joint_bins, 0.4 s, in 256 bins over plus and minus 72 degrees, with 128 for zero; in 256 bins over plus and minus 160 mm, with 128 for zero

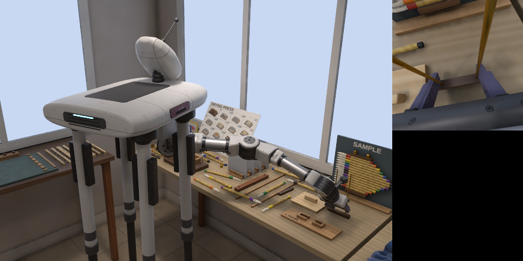R joints 63 91 109 46 122 79 -98, 447 -739 816, 66 -25 -71, -34 -94 1, 63. Torso joints 574. Base. Camera -1072 -856 1665, 83 45 -33, 48 -88 -1

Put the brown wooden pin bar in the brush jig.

126 133 126 132 126 132 129 123 128 128 128 128
